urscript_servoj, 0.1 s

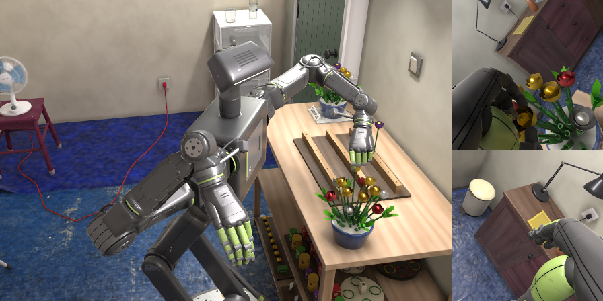R joints 91 113 -32 129 -82 112 -133, 200 -460 433, -1 0 -100, 82 -57 0, 96, tips 15 -12 123, 21 106 124, 4 106 125, -13 107 122, -28 104 102. L joints 113 70 -115 116 136 -48 -62, 391 176 255, 9 -22 -97, -4 97 -23, 15, tips 17 -24 107, 17 -66 108, 6 -43 73, -10 -40 65, -21 -39 58. Torso joints 449. Base. Camera 472 -1177 1149, -31 79 -53, 93 36 -2
servoj([1.5892, 1.9717, -0.5652, 2.2449, -1.4275, 1.9561, -2.3132]) # right
rq_move(0) # right
set_thumb([0.015, -0.012, 0.123]) # right
set_index([0.021, 0.106, 0.124]) # right
set_middle([0.004, 0.106, 0.125]) # right
set_ring([-0.013, 0.107, 0.122]) # right
set_little([-0.028, 0.104, 0.102]) # right
servoj([1.9773, 1.2166, -2.0027, 2.0202, 2.3737, -0.8464, -1.0849]) # left
rq_move(214) # left
set_thumb([0.017, -0.024, 0.107]) # left
set_index([0.017, -0.066, 0.108]) # left
set_middle([0.006, -0.043, 0.073]) # left
set_ring([-0.010, -0.040, 0.065]) # left
set_little([-0.021, -0.039, 0.058]) # left
set_torso([0.449])
set_base([0.000, 0.000, 0.0000])

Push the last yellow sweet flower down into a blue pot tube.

servoj([1.9618, 1.2124, -2.0045, 2.0198, 2.3685, -0.8328, -1.0929]) # left
rq_move(218) # left
set_thumb([0.016, -0.025, 0.107]) # left
set_index([0.018, -0.064, 0.107]) # left
